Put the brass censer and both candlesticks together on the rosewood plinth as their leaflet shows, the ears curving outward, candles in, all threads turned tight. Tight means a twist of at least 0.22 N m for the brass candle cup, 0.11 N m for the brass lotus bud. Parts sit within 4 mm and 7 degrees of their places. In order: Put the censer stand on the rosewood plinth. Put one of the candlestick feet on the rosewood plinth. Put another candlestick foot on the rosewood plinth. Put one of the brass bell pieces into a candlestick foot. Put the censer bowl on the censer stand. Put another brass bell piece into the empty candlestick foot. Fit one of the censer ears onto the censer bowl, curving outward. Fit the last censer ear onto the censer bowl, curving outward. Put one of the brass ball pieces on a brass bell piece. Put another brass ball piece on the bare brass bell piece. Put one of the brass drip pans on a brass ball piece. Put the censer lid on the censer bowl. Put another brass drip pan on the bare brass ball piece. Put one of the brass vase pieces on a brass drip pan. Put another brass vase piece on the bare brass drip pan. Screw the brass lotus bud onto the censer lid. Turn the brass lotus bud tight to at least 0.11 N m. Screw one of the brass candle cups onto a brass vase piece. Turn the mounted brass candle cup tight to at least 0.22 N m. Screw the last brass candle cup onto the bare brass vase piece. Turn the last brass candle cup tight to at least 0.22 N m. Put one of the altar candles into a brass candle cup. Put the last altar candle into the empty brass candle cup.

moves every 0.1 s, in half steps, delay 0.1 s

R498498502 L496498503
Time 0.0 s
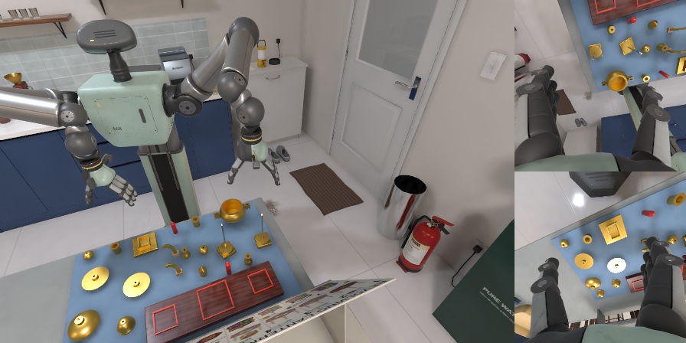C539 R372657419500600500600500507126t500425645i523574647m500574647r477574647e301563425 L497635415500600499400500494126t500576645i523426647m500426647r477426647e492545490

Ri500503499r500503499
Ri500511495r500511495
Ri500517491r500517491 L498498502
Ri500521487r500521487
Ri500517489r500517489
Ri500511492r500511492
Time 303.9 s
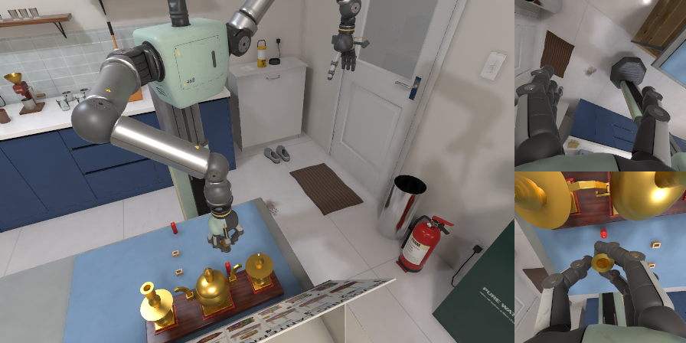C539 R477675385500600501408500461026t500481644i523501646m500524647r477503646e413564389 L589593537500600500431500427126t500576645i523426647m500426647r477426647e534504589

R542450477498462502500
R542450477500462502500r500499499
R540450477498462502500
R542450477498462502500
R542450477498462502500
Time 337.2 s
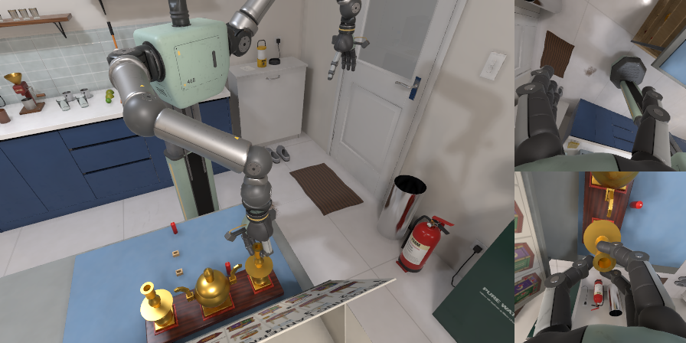C539 R501665371500600500459500591027t500483645i523505646m500527647r477505645e435568396 L590593537500600499431500427126t500576645i523426647m500426647r477426647e534504589

R492500502500608500500e501502504
R492498502500608500500m500491498e504502501
R493498504500608500500e504504501
R493498504500608500500e504498501
R493498506500608500500e502498502
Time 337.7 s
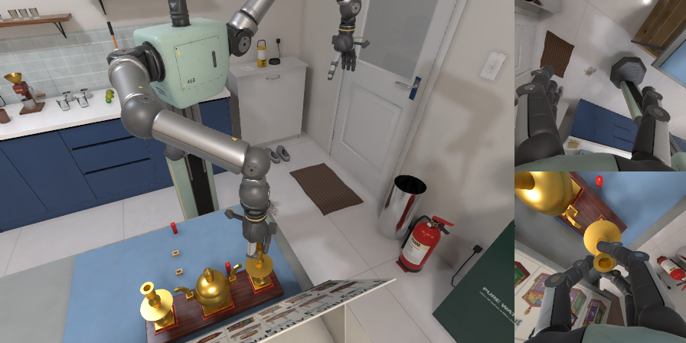C539 R500665371500600501555499584026t500484644i523504645m500527647r477504645e434567395 L589593537500600500431500427126t500576645i523426647m500426647r477426647e534504589

R495498505500608500500e501502504
R495498507500608500500e506502501
R497498507500608500500e505506503
R497498507500606500500e507500503
R497498507500606500500
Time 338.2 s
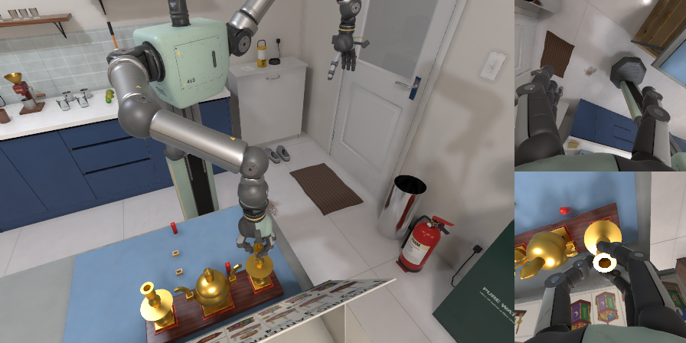C539 R499665372500600501600500499026t500484644i523504645m500528647r477504645e433567395 L589593537500600500431500427126t500576645i523426647m500426647r477426647e534504589

R499498506500608500500e511502502
R499498504500608500500e511496504
R501498504500606500500
R501498504500606500500t500506498i500501501m500492498r500501500e511514502
R500498502500594500500t500507498
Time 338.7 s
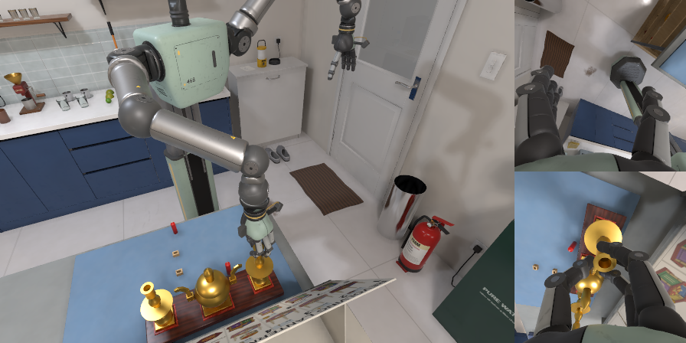C539 R500665373501600501553500415026t500484644i523504645m500528647r477504645e434568395 L589593537500600499431500427126t500576645i523426647m500426647r477426647e534504589

R500498500500576500500t500506498
R498498500500546500500
hold
hold
hold
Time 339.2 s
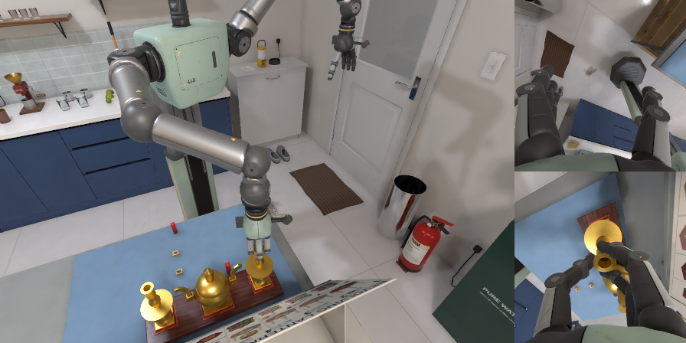C539 R500665373500600500509500400026t500484645i523505646m500528647r477505645e434571395 L590593537500600500431500427126t500576645i523426647m500426647r477426647e534504589

Rt500504499m500496499
R496498499500498500500t500499500m500499500
Rm500501500
R496498501500498500500i500501500r500501500
Rt500499500i500502500m500501500r500502500
R496498501500498500500i500503500m500502500r500503500
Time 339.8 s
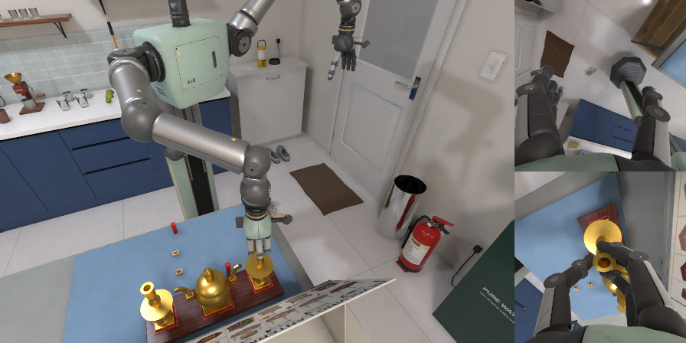C539 R500665373500600500511500401029t500482645i523505646m500529647r477505645e434570395 L590593537500600499431500427126t500576645i523426647m500426647r477426647e534504589

R496498501500496500500t500495499i500507500m500505500r500507500
R496498501500492500500t500492499i500516500m500508499r500515501
R494498499500474498500t500489500i500522500m500510500r500519502
R494498499500452498500t500489500i500526499m500510500r500519502
R493498497500426500500i500514500e509486504
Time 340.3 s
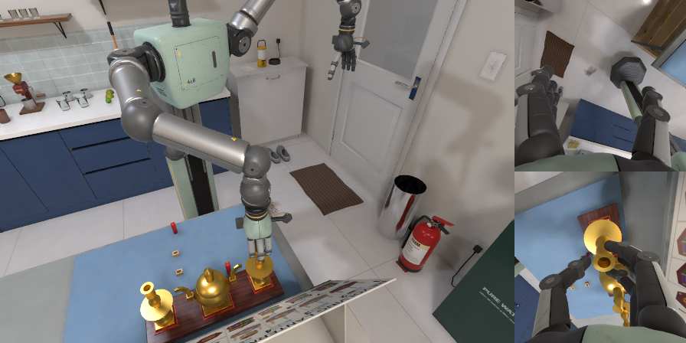C539 R500665373500600500521500402043t500475645i523519646m500536646r477518645e433570395 L590593537500600500431500427126t500576645i523426647m500426647r477426647e534504589

R493498497500404500500i500505500m500503500
R493498497500394500500i500499501m500499500r500503500
R493500497500396500500m500498500e511480504
R495498495500394500500m500497500r500501500
R497496495500392500500m500497500
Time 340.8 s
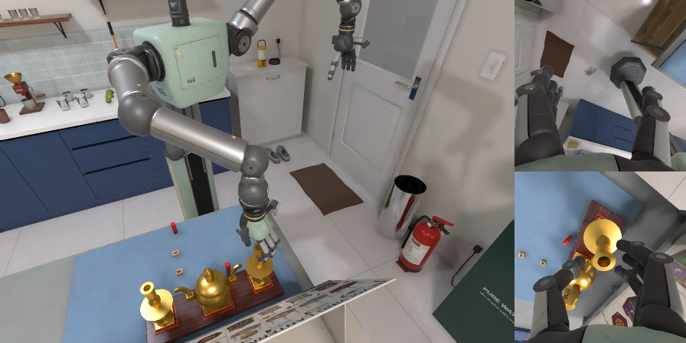C539 R499665372500600500592500460056t500468645i523531646m500541647r477530647e434564395 L589593537500600500431500427126t500576645i523426647m500426647r477426647e534504589

R497498496500394500500m500497500e515476505
R495500497500396500500m500497500
R497498495500394500500m500497500e513490505
R499496496500394500500m500497500e508504500
R498500498500394500500m500496500e506510501
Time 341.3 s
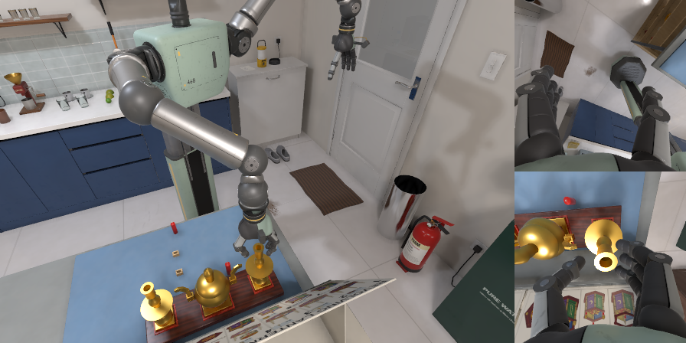C539 R499665370500600500584500555052t500467645i523531647m500537647r477531647e436559396 L590593537500600499431500427126t500576645i523426647m500426647r477426647e534504589

R498500498500394500500
R500498498500394500500m500496500e511502504
R502498498500392500500e511510502
R500500500500396500500m500497500e509512502
R500498502500394500500
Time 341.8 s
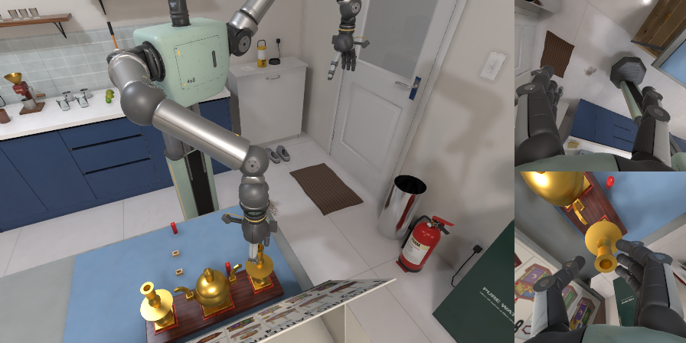C539 R500665370500600500499500600047t500467645i523531647m500532647r477531647e437560397 L589593537500600500431500427126t500576645i523426647m500426647r477426647e534504589

R500498502500394500500e511502504
R500498502500398500500
R498500502500440500500e506506501
R498498500498480498500
R496498501
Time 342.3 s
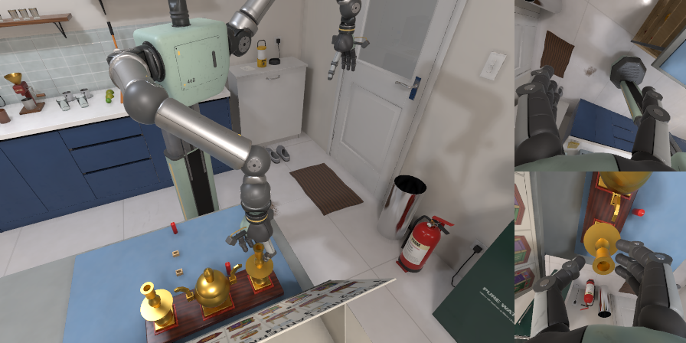C539 R501666370500600500430500571046t500467645i523531647m500531647r477531647e437560397 L590593537500600500431500427126t500576645i523426647m500426647r477426647e534504589

R496496501500500500500
hold
R496500501
R498500500500494500500t500501500i500498500m500498500r500498500
R501500506500456500500t500504500i500495500m500495500r500495500e511504504
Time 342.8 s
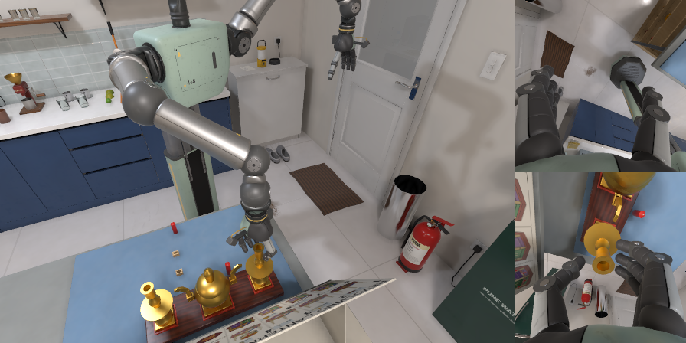C539 R501665370500600500429500571046t500467645i523531647m500531647r477531647e438560397 L589593537500600500431500427126t500576645i523426647m500426647r477426647e534504589

R504498509500416500500m500494500e511506504
R502498510502398500500t500504500i500495500m500494500r500495500e511504506
R498500509502394500500t500504500i500495500m500494500r500495500e507504503
R497496505500392498500t500504500i500495500m500494500r500495500e503500504
R496498503500392498500t500504500i500495500m500499499r500495500e505498503
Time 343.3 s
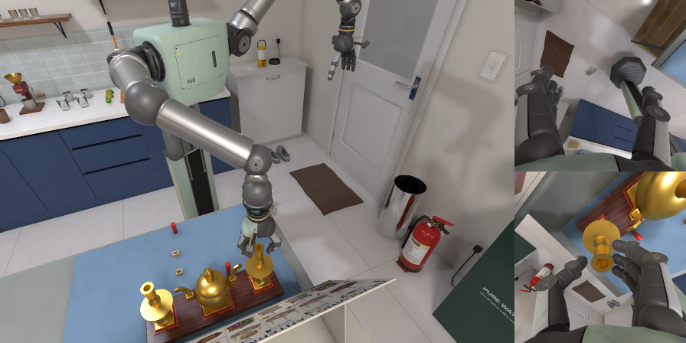C539 R502665372500600501400500497035t500472645i523524647m500525647r477524647e438560397 L590593537500600499431500427126t500576645i523426647m500426647r477426647e534504589

R497498505500392500500t500504500i500495500m500500499r500495500e506500501
R497498505500398500500t500504500i500495500r500495500e507502503
R496498503500408500500t500504500i500495500r500495500e504502499
R496498503500422498500t500504500i500495500r500495500
R496498503500458500500t500504500i500495500r500495500
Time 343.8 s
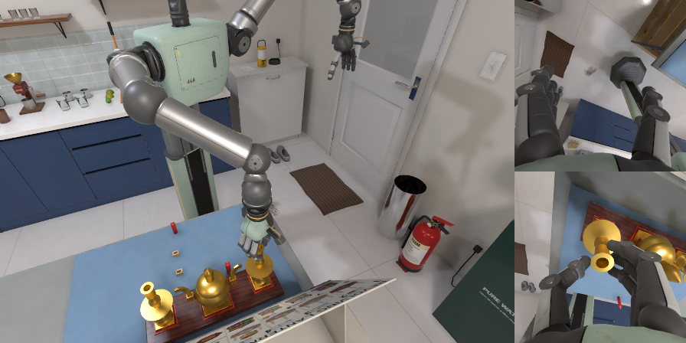C539 R501665372501600501442501419030t500478645i523517647m500526647r477517647e438559397 L590593537500600500431500427126t500576645i523426647m500426647r477426647e534504589

R494498501500486500500t500504500i500495500m500499500r500495500
R496498501t500504500i500495500r500495500
R496498501500502500500t500499500i500495500m500499500r500495500
R496498503500504500500i500495500r500495500
Ri500495500r500495500
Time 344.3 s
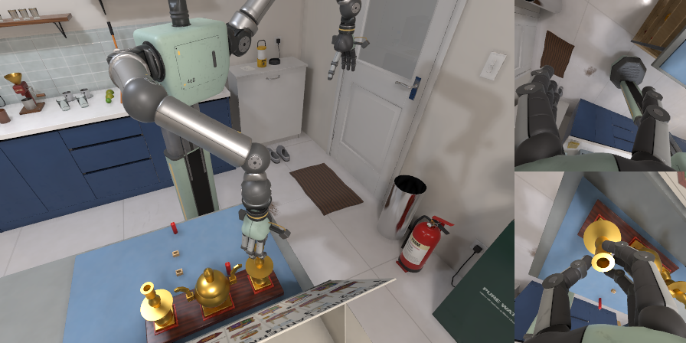C539 R501665373500600501452501412029t500480645i523510647m500526647r477510647e438558397 L590593537500600500431500427126t500576645i523426647m500426647r477426647e534504589

R499500504500502500500i500495500r500495500
R499500504500502500500t500507498i500497499m500495499r500498499
R499498506500502500500t500517493i500493496m500490497r500493496
R499498506500502500500t500527487i500488493m500483495r500489493
R499498506500504500500t500528485i500487493m500480493r500488493
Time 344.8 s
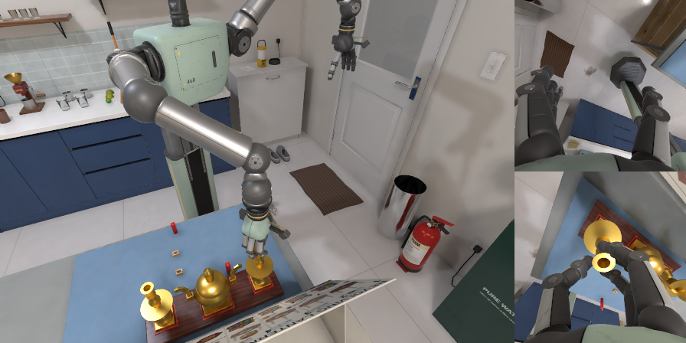C539 R501665373500600501450501413027t500483644i523505646m500527647r477504646e438558397 L589593537500600500431500427126t500576645i523426647m500426647r477426647e534504589

R499496504i500490495m500476492r500491496
R498496502500502498500t500524487i500495498m500473491r500497499
R498496502500506498500i500500501m500469490r500501502
R498494500500526500500i500502502
R502494498502550500500
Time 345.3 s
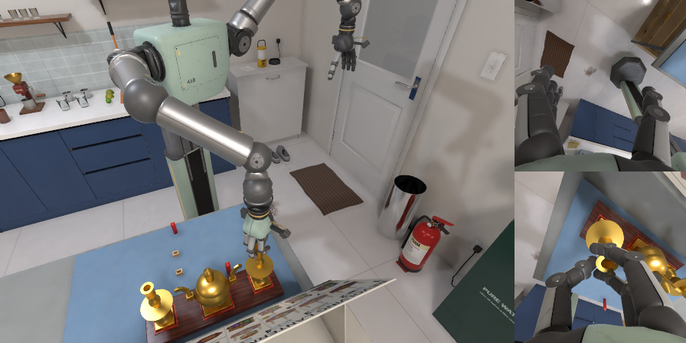C539 R502666374500600500445500416024t500489642i523495641m500530647r477495641e438559397 L589593537500600500431500427126t500576645i523426647m500426647r477426647e534504589

R503496495502576498500i500501501m500467489r500499500
R503496493500596498500
R501496494500604500500
R498496492502606500500
R498496490500606498500t500523487r500501501e507518503
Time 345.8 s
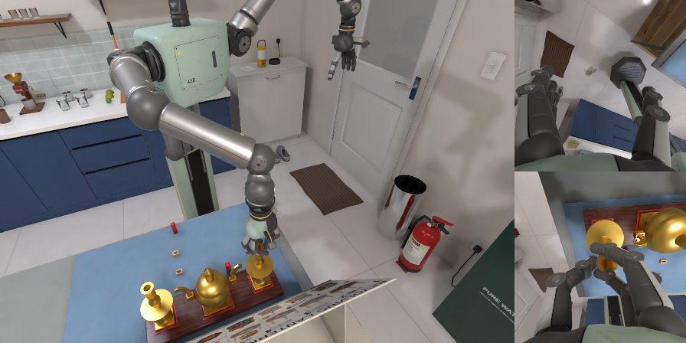C539 R503666372500600500404500471024t500489642i523495642m500530647r477495642e439564397 L589593537500600500431500427126t500576645i523426647m500426647r477426647e534504589

R496496491500606498500
R494496491500606498500i500502502m500467488
R490496492500604498500e500512500
R488496492500604498500e498500498
R489496494500606500500
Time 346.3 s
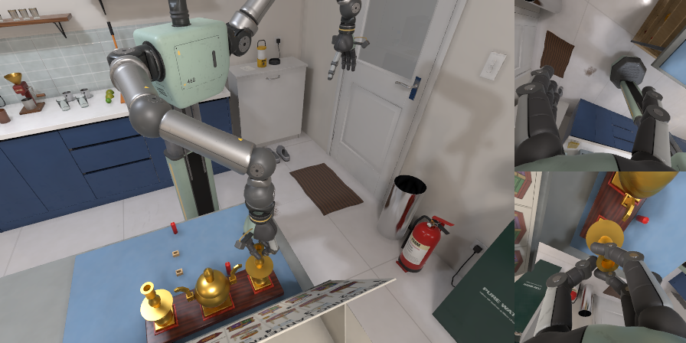C539 R503666370500600500430500571024t500489642i523496643m500531647r477495642e438568397 L590593537500600499431500427126t500576645i523426647m500426647r477426647e534504589

R487496497500608500500t500523486m500465487e500500500
R485496499500608498500e491496496
R484496499500606498500e489498494
R486496501500604500500e498496498
R487496505498606500500e497502496
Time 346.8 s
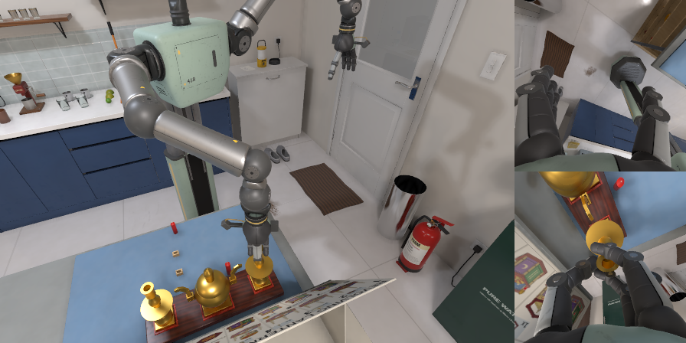C539 R500666369501600501521499598024t500489642i523496643m500531647r477495642e435568396 L590593537500600500431500427126t500576645i523426647m500426647r477426647e534504589

R487496507498608500500e491502498
R488496509500606500500e495500497
R489496508500606500500i500503502r500501501e500498498
R492496510498608500500e500500500
R492494512498608500500e504498497
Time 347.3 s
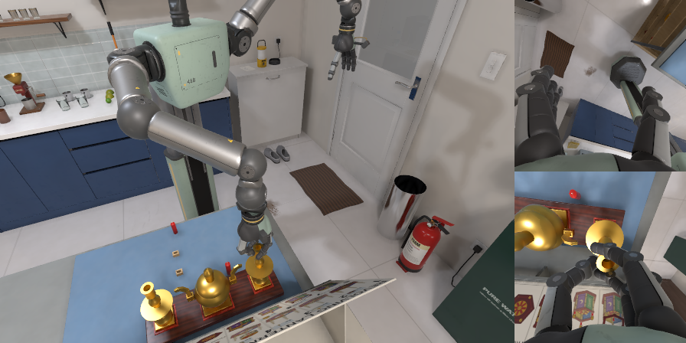C539 R498666370501600501593499536024t500489642i523496643m500531647r477496643e432568394 L590593537500600500431500427126t500576645i523426647m500426647r477426647e534504589

R494496511500606500500e502498502
R496496511500606500500e505498503
R498494509500594502500e511506506
R499494506500578502500t500523486i500505503m500464486r500499500e516500507
R499496504500548500500
